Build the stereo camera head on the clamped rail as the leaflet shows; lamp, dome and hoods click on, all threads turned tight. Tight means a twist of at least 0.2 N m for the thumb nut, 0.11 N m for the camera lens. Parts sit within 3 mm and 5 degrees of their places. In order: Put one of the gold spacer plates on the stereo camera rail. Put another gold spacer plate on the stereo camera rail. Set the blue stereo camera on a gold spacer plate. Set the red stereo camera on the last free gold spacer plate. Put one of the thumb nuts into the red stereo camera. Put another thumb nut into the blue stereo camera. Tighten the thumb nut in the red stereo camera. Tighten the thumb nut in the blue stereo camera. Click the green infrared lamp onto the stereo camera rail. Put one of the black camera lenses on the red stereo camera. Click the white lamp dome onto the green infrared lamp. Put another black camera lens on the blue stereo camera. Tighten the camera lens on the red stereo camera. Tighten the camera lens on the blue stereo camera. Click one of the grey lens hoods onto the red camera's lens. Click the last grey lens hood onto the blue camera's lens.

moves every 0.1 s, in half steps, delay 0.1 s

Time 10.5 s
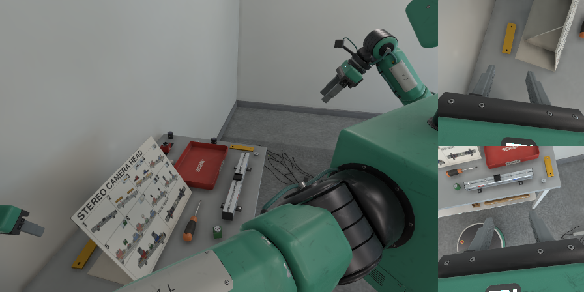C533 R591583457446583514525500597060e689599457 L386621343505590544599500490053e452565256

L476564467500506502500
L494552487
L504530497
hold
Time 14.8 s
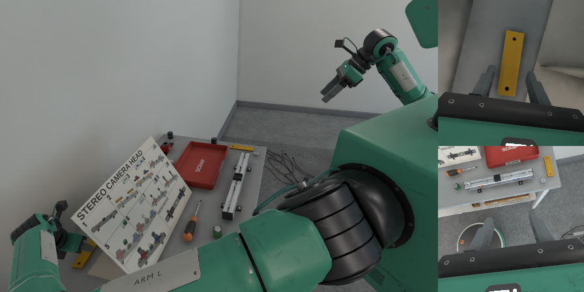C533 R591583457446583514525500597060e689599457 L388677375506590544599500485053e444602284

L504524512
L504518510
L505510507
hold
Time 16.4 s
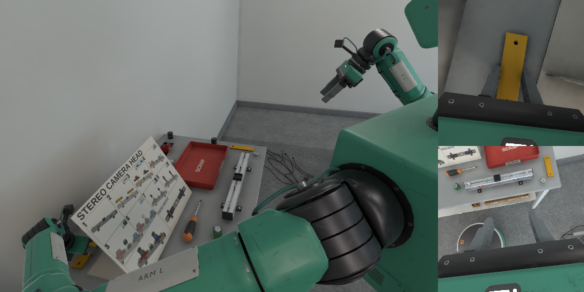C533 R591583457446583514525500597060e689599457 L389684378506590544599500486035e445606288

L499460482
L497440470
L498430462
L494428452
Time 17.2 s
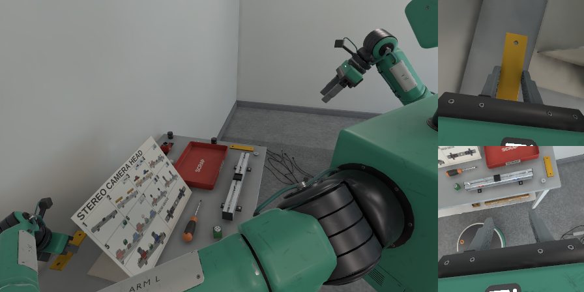C533 R591583457446583514525500597060e689599457 L386663364505590544599501486035e445591274

L488436439
L490438441
L490438441
L490438441
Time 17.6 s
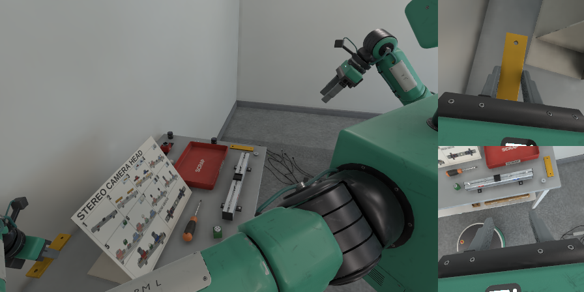C533 R591583457446583514525500597060e689599457 L383650351506590544599501486035e447580265

L491438443
L491444447
L493454457
L496472474
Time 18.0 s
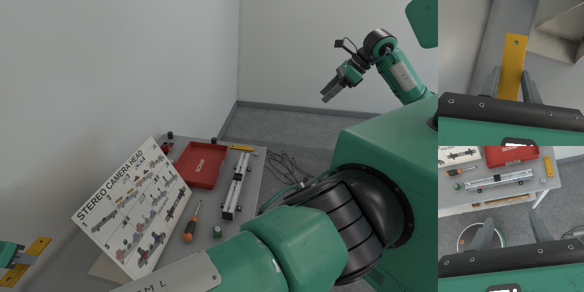C533 R591583456446583514525500597060e689599457 L381637338506590544599501486035e450569258

hold
L504498499
hold
hold
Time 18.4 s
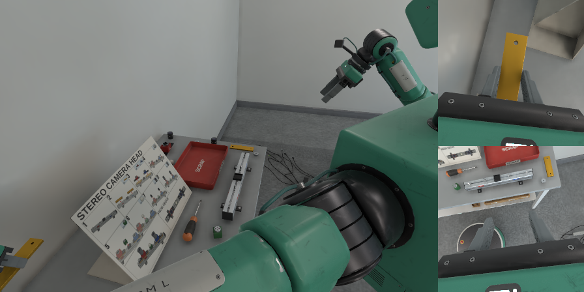C533 R590583457446583514525500597060e689599457 L380635336506590544599500486035e451568257

B500497503
B501491508
B503484514
B505477520
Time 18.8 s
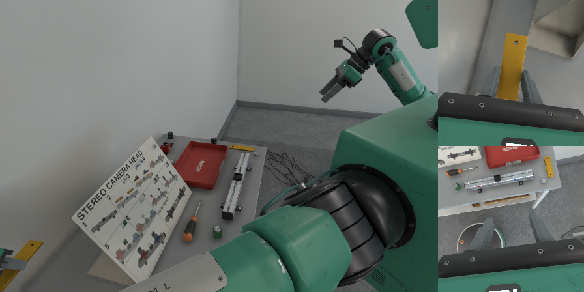C533 R590583457446583514524499597060e689599459 L381635334506590544599500487035e453568257

B506471526
B506465531
B507459536
B509454541
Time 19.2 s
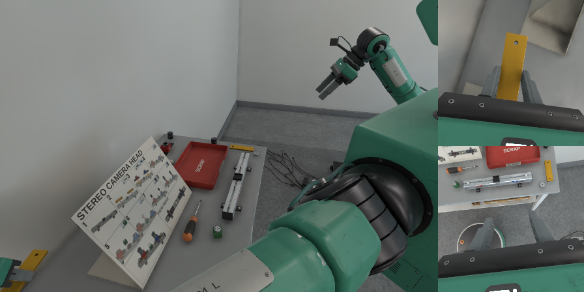C533 R589584466445583509515500599060e688599478 L392635325502590544600500496035e473568253

B511449546
B512445550
B513440554
B513437557
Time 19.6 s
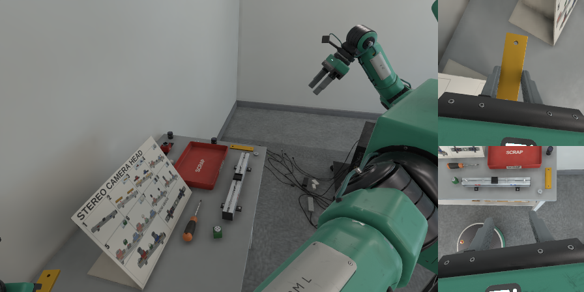C533 R587583477444583502503499600060e683599498 L407635313496590544600500508035e493569252

B514433560
B515430563
B516429564
B516429564
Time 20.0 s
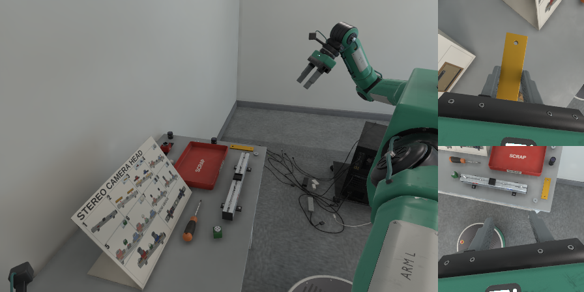C533 R581583492445583492485499599060e672599531 L433635299488590543597500526035e528568255

B516428565
B516428565
B516428565
B515430563
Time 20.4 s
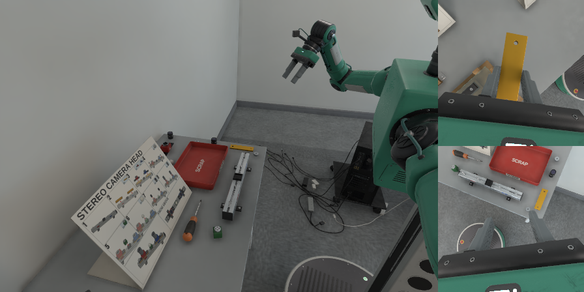C533 R570583508447583482467500594060e652599563 L463635290480590540590500544035e565569265

B515431562
B514434559
B513438556
B513441554
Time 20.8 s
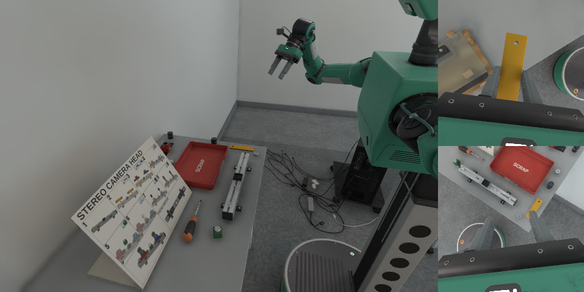C533 R559583521452583472450500587060e629599590 L493635287473590535580501559035e598569280

B512445549
B510450545
B509455541
B508460536
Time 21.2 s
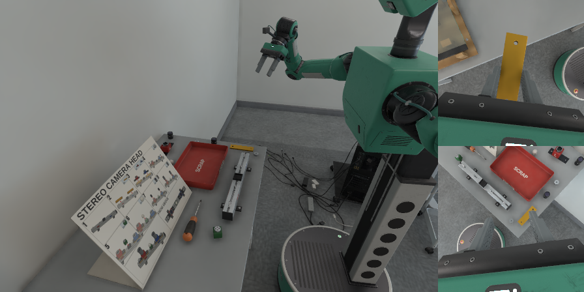C533 R547584530456583465438500578060e606599608 L517635289468590531571500571035e622569298

B506465530
B505472525
B504479520
B503485514
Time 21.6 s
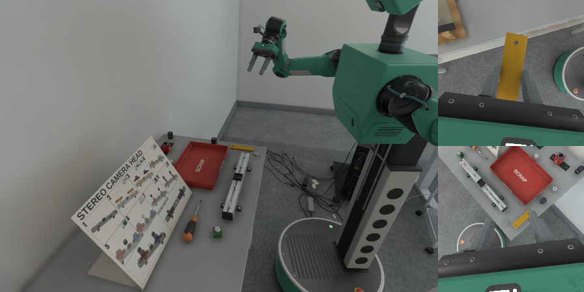C533 R539584534460583461430500572060e591599618 L532635292466590528564501577035e636568310

B501492507
hold
hold
hold
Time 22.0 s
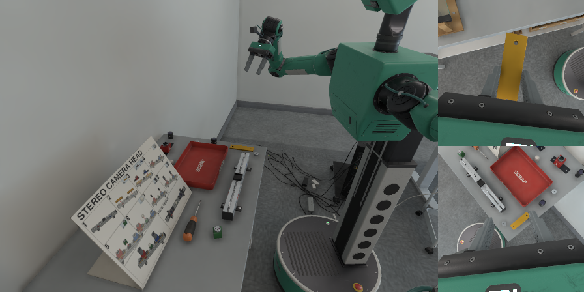C533 R537584535461583460429500570060e586599620 L537635292465590527562500579035e640568314

hold
hold
R501528504500506500500 L495500531500492500500
R500556502502514498500 L489504558500484500500
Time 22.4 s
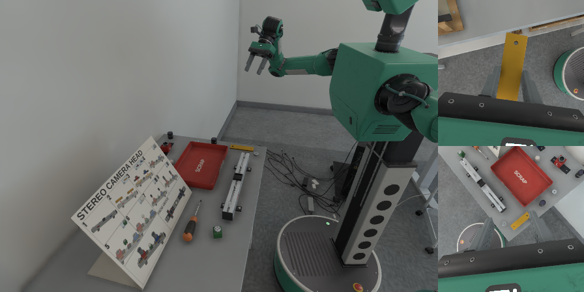C533 R537583535461583460429500570060e586599620 L537635292465590527562500579035e640569314

R502582502503522495500 L485508583500478500500
R500594502503526495500 L481508594498472500500
R500604502503532495500 L478512603500466500500
R498604502503536495500 L478512601500462502500
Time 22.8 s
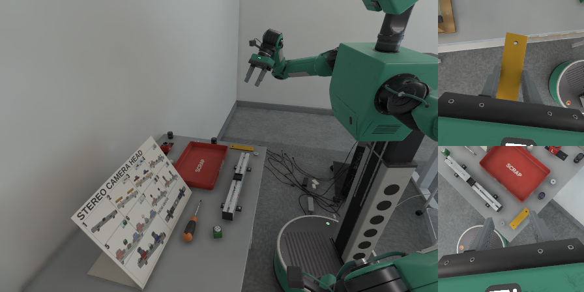C533 R537600534458585468440500580060e592605622 L533638308462590521548500588035e642565314

R500604500503538493500 L478512601500460502500
R500604500503538493500 L478514603500458500500
R500604502503540493500 L478512601502456500500
R502604502501540492500 L480514603502452500500
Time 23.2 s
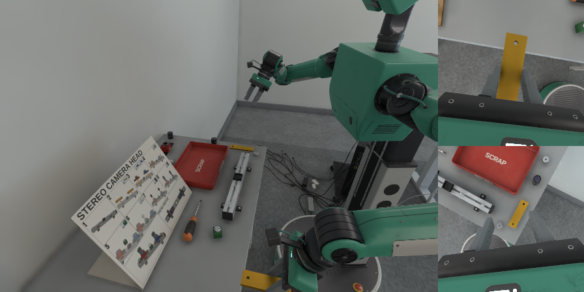C533 R536625534455588485467500595060e597617619 L527642332457590507517501599035e638570314

R502604502501540492500 L480512601500452502500
R502602502501540494500 L480512599500452502500
R502606500501538494500 L480512601500450502500
R502604500501536492500 L480512603500448500500
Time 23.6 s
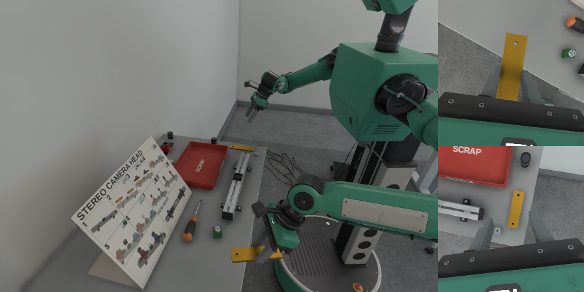C533 R536645534457590497493500600060e599625614 L523645350456590494487500599035e630583315

R502600500499532494500 L480512603500448500500e401612549
R502594500499528496500 L480514603500450500500
R502578500499520496500 L483512604500452500500
R504556499498512498500 L484514604500452500500
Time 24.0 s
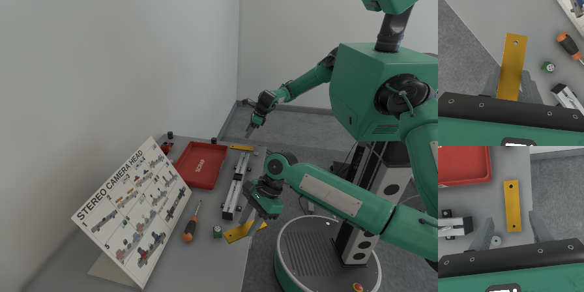C533 R536667534462592507518500598060e603636608 L518648372461590479451500587035e610606324

R502530500498506500500 L484514604500452500500e392550584
R502508500500502500500 L485514606500454500500e389516579
R502498500 L484512602498458500500e393494576
L484514602500460500500e397484580
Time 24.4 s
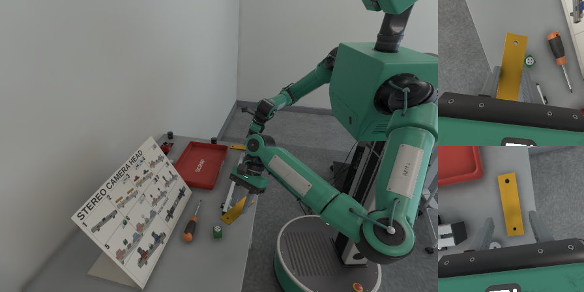C533 R536675533464593509524500597060e605639606 L514651394471590467424499565035e588618341

R502498502 L484512604500462500500e404478582
L484512604500464500500e411476587
L486516600502466502500e421470586
L486520591502472502500e432466580
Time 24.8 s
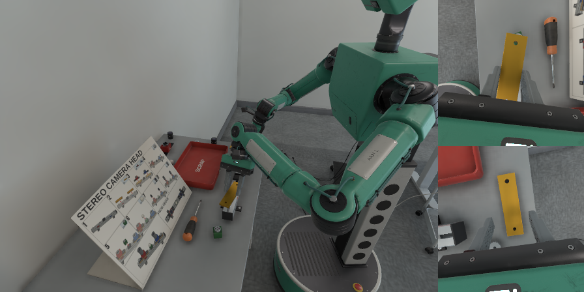C533 R536675534464593509524500597060e605639606 L510655415482589459409500541035e567614359

L490528564500480502500e453474560
L496532537500488500500e472484539
L500522514e488492516
hold
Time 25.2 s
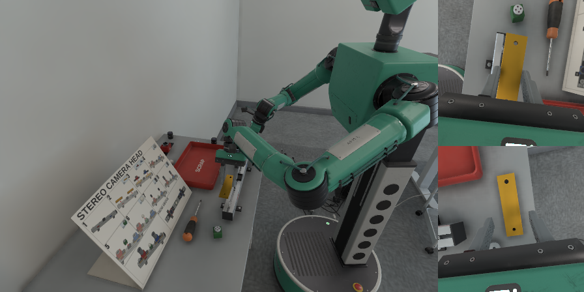C533 R536675534464593509524500597060e605639606 L507662430489589457403500525035e556608372

L504498499
hold
hold
hold
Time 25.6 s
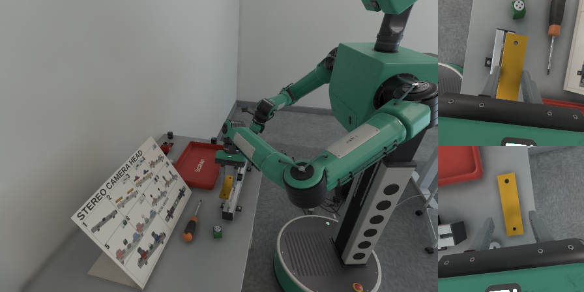C533 R536675534464593509524500597060e605639606 L507662431489590457403500525035e556608372

L502498498
R504496497 L501498496
hold
hold
hold
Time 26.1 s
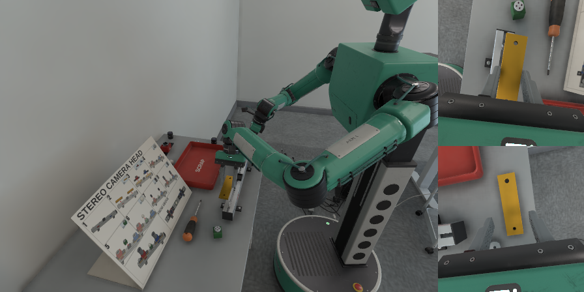C533 R536675533464593509524500597060e605639606 L507662430489590457403500525035e556608372

R490518504 L514506498e499492494
R481536507500502500500 L523512494e500484488
R481540505 L525512492e502488488
R484532503 L521508493
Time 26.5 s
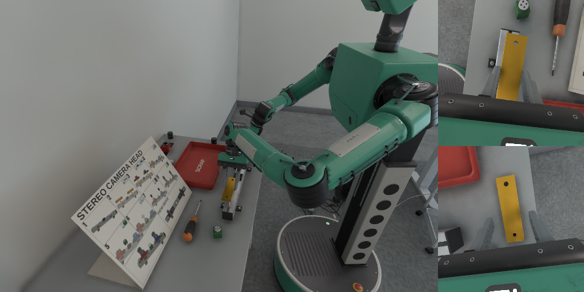C533 R533681534464593509525500597060e605640605 L510664429488590457403500525035e556606370

R488528504 L513510496
R492522503500500500460 L506510499
R496512501500500500460 L502508500
R500502498500500500460 L502510500
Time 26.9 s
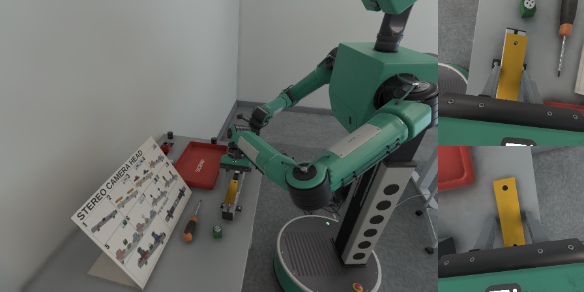C533 R530686535465593509525500597035e606641604 L512667429489590457403500525035e557607369

R502498498500500500490 L502514500
R502498500500500500490 L502518500
R502498500500500500490 L502520500
L504520499
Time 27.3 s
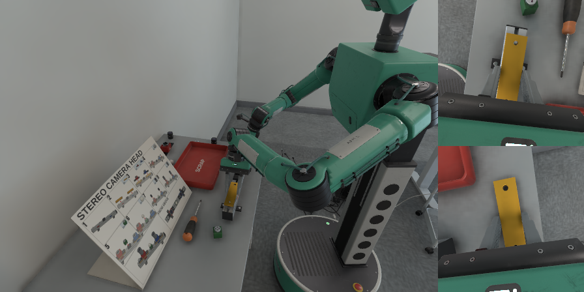C533 R530686535465593509525500597035e605641604 L512670429489590457403500525035e557608370

L502510500
L502502500
hold
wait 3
R502476500 L502500500500500502515
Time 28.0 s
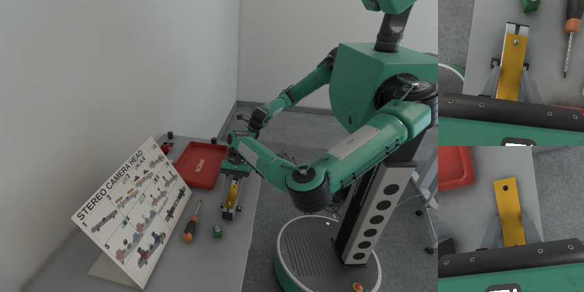C533 R530686535465593509525500597035e605641604 L512672429489590457403500525035e557609370

R502450498500496500500 L502496500
R499420496500478502500 L502480500
R501404494500456500500 L506462499500502500500
R499398482500442500500 L519444503500516500500
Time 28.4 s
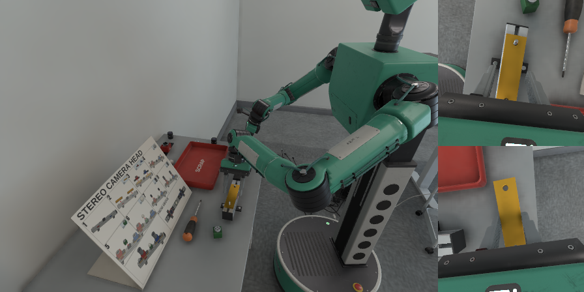C533 R530674535463593505514500599035e603638606 L512670429488590457403499525050e557609370

R497406466500432500500 L530436507502530500500e494452477
R491430443500428500500 L538440510502546500500e493434471
R488454425500428500500 L540448512500556500500e499440468
R486478415500430500500 L540454512500560498500
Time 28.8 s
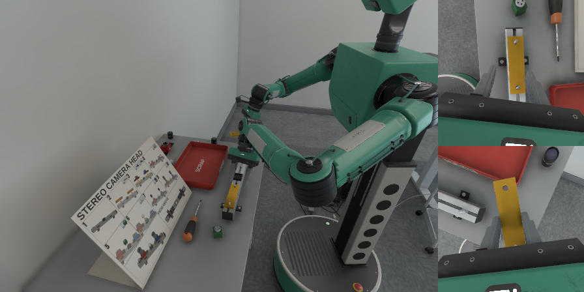C533 R529657526466593486464500593035e596628611 L518658431477590462413499550050e557599365

R486494413500430500500 L541456514500560498500
R487502409500430500500 L543456513502560498500
R487506407500430500500 L545456515500558498500
R486512403500430500500 L543460513500548500500
